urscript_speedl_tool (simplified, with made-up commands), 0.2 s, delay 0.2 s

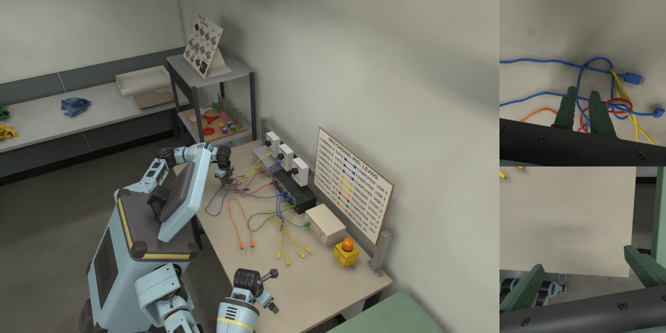R 3 1162 663, 26 94 22, 65 0 -76, 110. L -193 1250 1413, -6 100 4, 59 0 81, 18. Base. Camera 1310, -3 63 78, 100 4 0

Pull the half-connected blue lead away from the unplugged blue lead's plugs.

right: speedl(in_tool([0.000, 0.000, 0.000, 0.00, 0.00, 0.00]), a=5)
right: rq_move(0)
left: speedl(in_tool([0.004, -0.020, 0.067, 0.01, 0.00, -0.10]), a=5)
left: rq_move(212)
set_base([0.000, 0.000, 0.00])
